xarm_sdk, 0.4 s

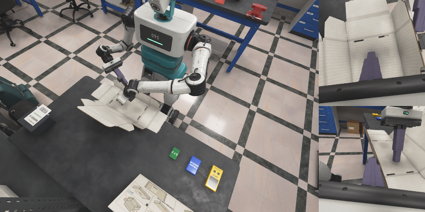R 327 -111 56, 26 88 -41, 96 -29 0, 0. L 444 -64 19, 0 -48 -88, -100 4 -2, 0. Base. Camera 809 375 847, -48 -22 -85, -50 86 6
right.set_servo_cartesian([327.4, -110.7, 55.7, 179.9, -66.1, 73.5])
right.set_gripper_position(0)
left.set_servo_cartesian([443.8, -64.5, 18.9, -178.8, -28.5, -92.7])
left.set_gripper_position(0)
base.move(0.0, 0.0, 0.0)

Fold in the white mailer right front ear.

right.set_servo_cartesian([320.8, -170.0, 26.2, 180.2, -66.5, 85.4])
left.set_servo_cartesian([439.9, -63.9, 4.9, -179.8, -28.0, -92.5])
base.move(-0.1, 0.0, 0.0)
